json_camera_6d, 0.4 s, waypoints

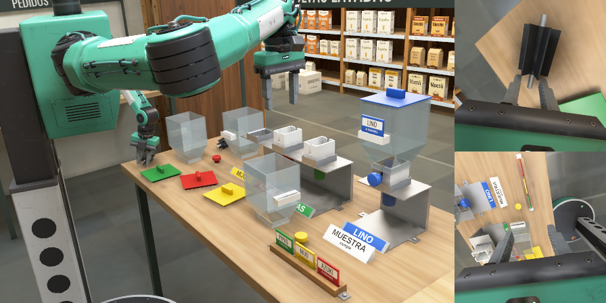R 126 -117 1026, 8 93 36, -87 24 -43, 60. L -360 44 1868, -16 90 40, 97 22 -11, 32. Base. Camera 710, -8 -93 -36
{"right": {"position": [0.126, -0.117, 1.026], "rotation": [0.482, 0.281, -0.830, -0.872, 0.240, -0.426], "gripper": 0.060}, "left": {"position": [-0.360, 0.044, 1.868], "rotation": [0.186, -0.372, 0.909, 0.970, 0.219, -0.109], "gripper": 0.032}, "base": [0.000, 0.000, 0.000]}

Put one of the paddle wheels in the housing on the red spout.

{"right": {"position": [0.127, -0.117, 1.026], "rotation": [0.482, 0.281, -0.830, -0.872, 0.240, -0.426], "gripper": 0.060}, "left": {"position": [-0.360, 0.044, 1.868], "rotation": [0.186, -0.374, 0.908, 0.971, 0.212, -0.112], "gripper": 0.000}, "base": [0.000, 0.000, 0.000]}
